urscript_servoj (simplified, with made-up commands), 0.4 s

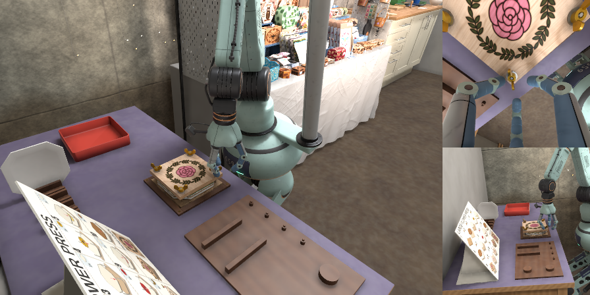R joints -33 -3 136 -11 38 -154, 242 162 63, 1 0 -100, -96 -27 -1, 45, tips 0 -30 146, 26 15 147, -27 17 146. Torso joints 149. Base. Camera 690 650 560, -56 -62 -54, -75 66 1
servoj([-0.5804, -0.0588, 2.3680, -0.1890, 0.6681, -2.6938])
rq_move(175)
set_thumb([0.000, -0.030, 0.146])
set_index([0.026, 0.015, 0.147])
set_middle([-0.027, 0.017, 0.146])
set_torso([0.149])
set_base([0.000, 0.000, 0.0000])

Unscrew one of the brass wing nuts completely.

servoj([-0.5940, -0.1343, 2.4649, -0.1886, 0.6492, -2.5930])
rq_move(171)
set_thumb([0.000, -0.031, 0.146])
set_index([0.027, 0.016, 0.147])
set_middle([-0.028, 0.016, 0.146])
